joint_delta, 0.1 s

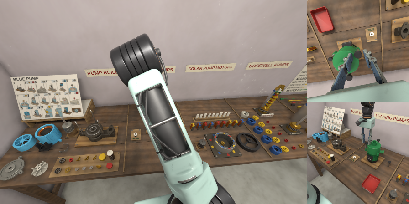R joints -27 41 -34 90 26 57 167, 570 39 214, -1 0 -100, 2 100 0, 41. Torso joints 436. Base. Camera 2 119 780, 73 -14 -66, -19 -98 0

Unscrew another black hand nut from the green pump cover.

R503499505500496499483480 B500500500
